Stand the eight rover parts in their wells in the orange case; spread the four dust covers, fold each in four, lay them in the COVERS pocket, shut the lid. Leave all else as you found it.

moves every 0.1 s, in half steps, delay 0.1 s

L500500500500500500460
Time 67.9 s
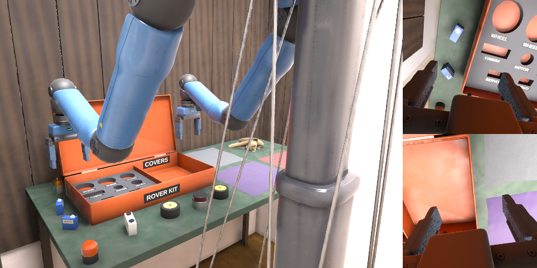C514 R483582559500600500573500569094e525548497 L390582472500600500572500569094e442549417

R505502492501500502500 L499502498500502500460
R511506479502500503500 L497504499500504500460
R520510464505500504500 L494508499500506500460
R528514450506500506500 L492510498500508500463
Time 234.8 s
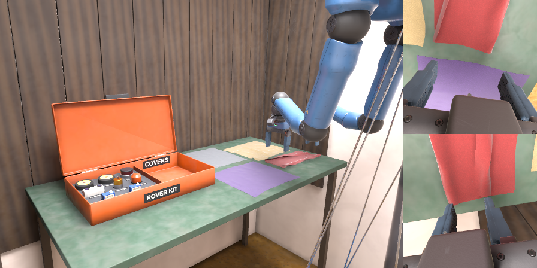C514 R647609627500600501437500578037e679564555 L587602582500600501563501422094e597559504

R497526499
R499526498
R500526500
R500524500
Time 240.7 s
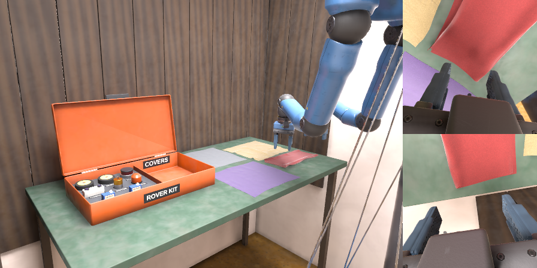C514 R652600631500600500437500578094e678563559 L597605592499600502593501464056e600556512

L524506523502466499500
L523508521502466499500
L523508521502466499500
L523508521502466499500
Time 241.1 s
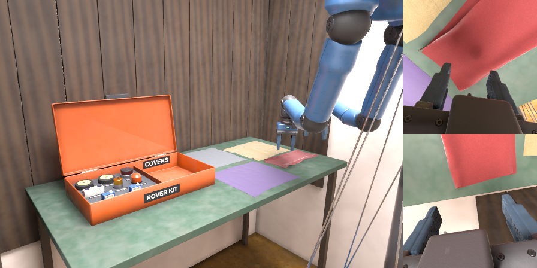C514 R652600631500600500437500578094e678563559 L602607597499600502600501490056e602554516

L521506522502466499500
L521506522500466500500
L523508521500466500500
L523508521503466501500
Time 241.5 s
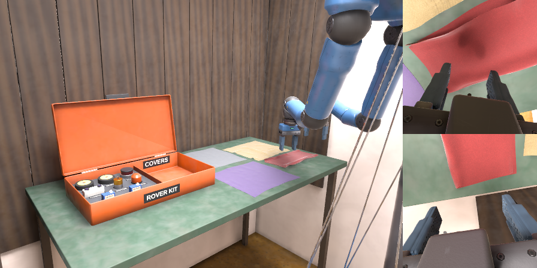C514 R652600631500600500437500578094e678563559 L607609602499600502599501517056e604551521

L523508521503466501500
L520510521502466499500
L517514520502466499500
L519526523499468498500
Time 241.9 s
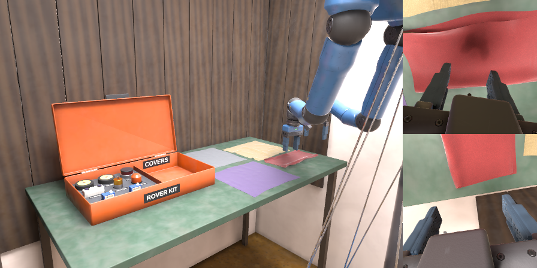C514 R652600631500600500437500578094e678563559 L612611607498600503590501543056e606547526

L520538528496470498500
L516542523496474498500
L509538515498482497500
L504530507501492497500
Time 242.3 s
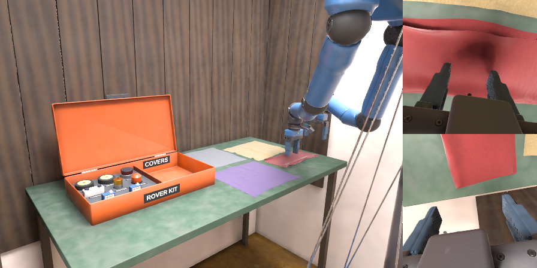C514 R652600631500600500437500578094e678563559 L616619612499600500578501562056e608538536

L501520502
L502510499
L501504497500500500500
R500500500
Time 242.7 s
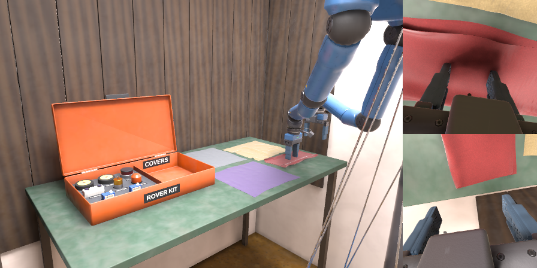C514 R652600631500600500437500578094e678563559 L616624613500600500576500565056e609534540

hold
L499504498500500500497
hold
hold
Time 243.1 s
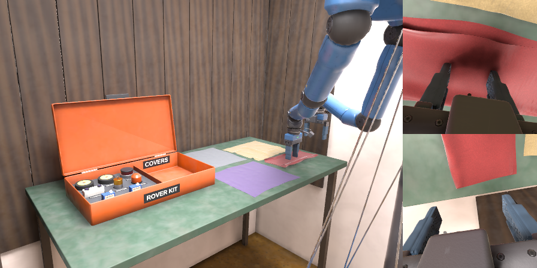C514 R652600631500600500437500578094e678563559 L616624613500600500576500566056e609534540

hold
L499504498498500501497
hold
L501504497500500500497
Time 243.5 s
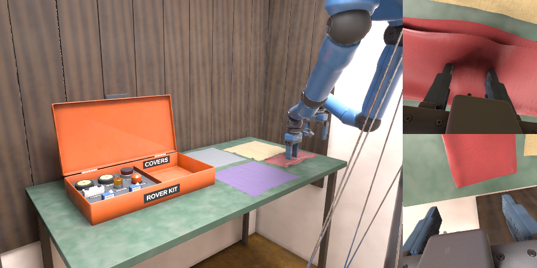C514 R652600631500600500437500578094e678563559 L616624613500600500575500566050e609533540

hold
L498504497500502500497
hold
L501504497498500501497
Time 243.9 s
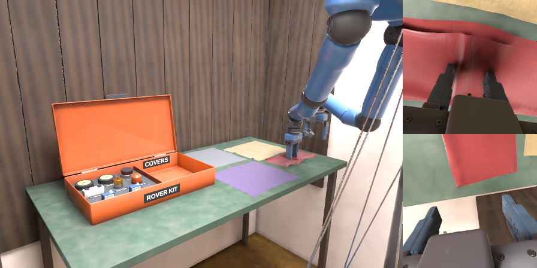C514 R652600631500600500437500578094e678563559 L616624613500600500576500566045e609534540

hold
L499504498500500500497
hold
L498504497500502500497
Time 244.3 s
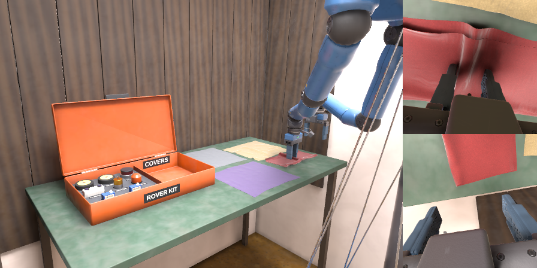C514 R652600631500600500437500578094e678563559 L616624613500600500575500566039e609534540

hold
L498504497498500501497
hold
L501504497500500500497
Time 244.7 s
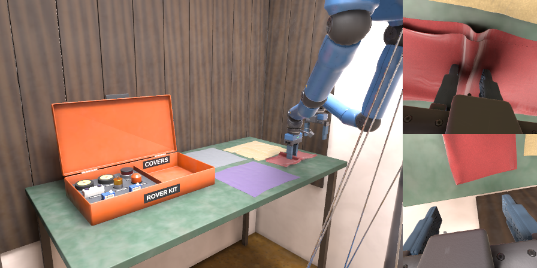C514 R652600631500600500437500578094e678563559 L616624613500600500575500566034e609534540

hold
L498504497500500500497
hold
L501504497498502501497
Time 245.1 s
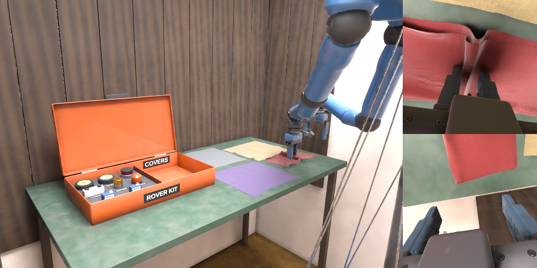C514 R652600631500600500437500578094e678563559 L616624613500600500575500566028e609534540

hold
L499504498500500500497
hold
L498504497500500500497
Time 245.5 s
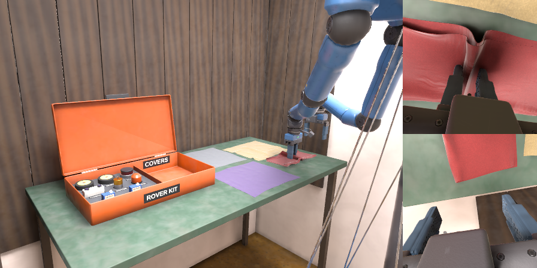C514 R652600631500600500437500578094e678563559 L616624613500600500575500566023e609534540

hold
L500504496498502501497
hold
L501504497500500500497
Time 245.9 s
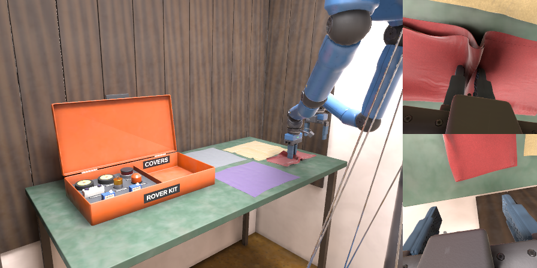C514 R652600631500600500437500578094e678563559 L616624613499600500575500566018e609534540

hold
L499504498500500500497
hold
L499504498500502500497
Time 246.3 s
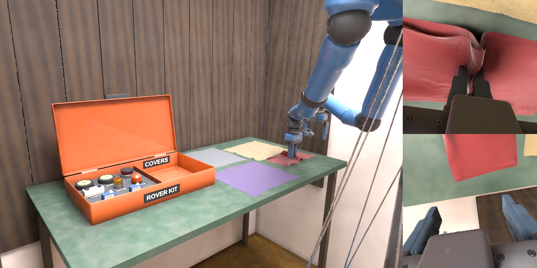C514 R652600631500600500437500578094e678563559 L616624613499600500575500566013e609534540

hold
L501504497498500501497
hold
L501504497500500500497
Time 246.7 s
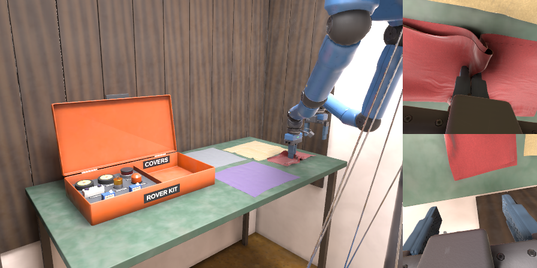C514 R652600631500600500437500578094e678563559 L616624613499600500575501566005e609534540

hold
hold
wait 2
L499504498499502498507
hold
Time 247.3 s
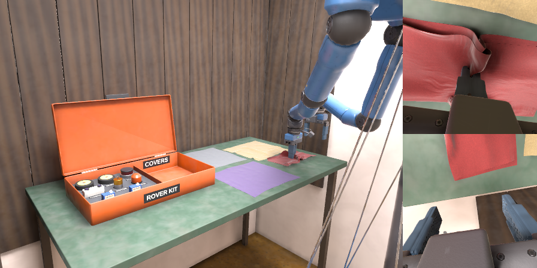C514 R652600631500600500437500578094e678563559 L616624613499600500575500566003e609534540

L501504497500500500500
hold
hold
hold
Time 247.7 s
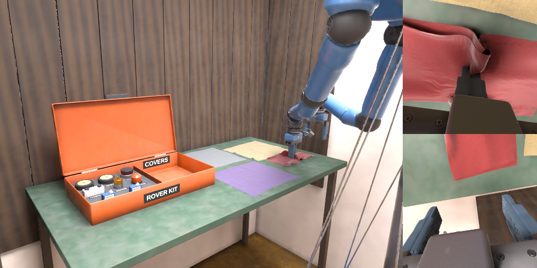C514 R652600631500600500437500578094e678563559 L616624613500600500575500566003e609534540

hold
L498504497498500501490
L499502498
L501490497
L501474497
L499456498
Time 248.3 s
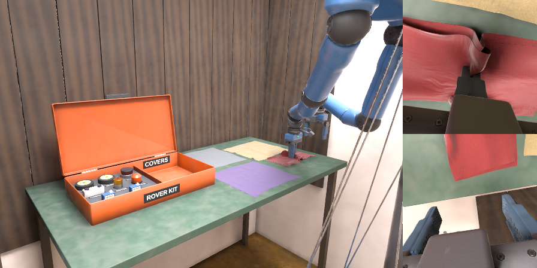C514 R652600631500600500437500578094e678563559 L616623613499600500575501566002e609534539

L499442498499502498500
L499436498501502497500
L499436498502500496500
L499438498504500495500
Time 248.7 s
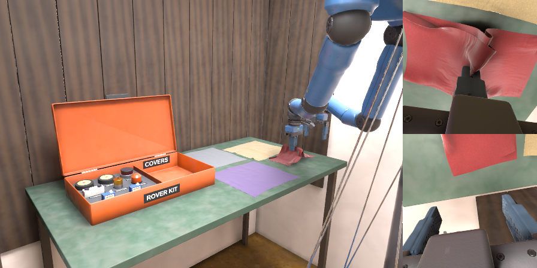C514 R652600631500600500437500578094e678563559 L616611613500600500576499565002e608540534

L499438498504500495500
L499436498505500492500
L499436498506500491500
L499438498506500491500
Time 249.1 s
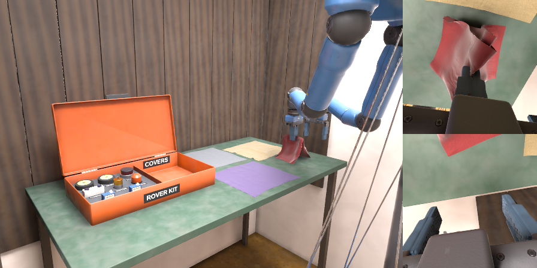C514 R652600631500600500437500578094e678563559 L616597613505600504576493565002e607543531

L500440500505500492500
L500446500506500494500
L500454500504500495500
L499468498502500496500
